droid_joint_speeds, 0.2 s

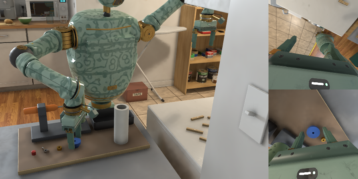R joints 98 51 -100 80 -118 94 -51, 561 -355 46, 0 0 -100, 78 -63 0, 64. L joints 3 131 14 106 162 -101 53, 411 390 305, 0 0 -100, 0 -100 0, 110. Torso joints 282. Base. Camera 1393 -608 635, -78 48 -40, 51 86 4

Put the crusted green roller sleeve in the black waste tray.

[0.21, 0.22, 0.06, 0.26, 0.02, 0.14, -0.04, 0.42, 0.02, 0.00, 0.00, 0.01, 0.00, 0.00, 0.01, 0.00, 0.000, 0.000, 0.000, 0.00]
